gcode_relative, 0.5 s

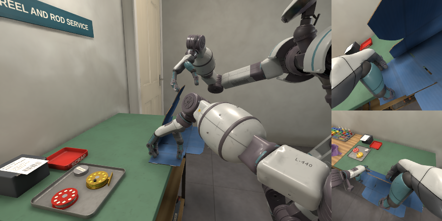R 614 -14 1105, -35 40 -85, 93 11 -34, 78, tips 22 9 153, 30 106 154, 6 108 155. L 667 230 842, 1 -1 -100, -100 1 -1, 80, tips 20 -6 153, 29 -106 155, 6 -108 154. Base. Camera 518 856 1211, 23 -94 -27, -97 -23 -1

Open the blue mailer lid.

T1 G91 G1 X-90.3 Y0.2 Z-62.7 A-1.8 B13.1 C-0.2 S77.5
T2 G91 G1 X0.0 Y0.0 Z0.0 A0.0 B0.0 C0.0 S81.0
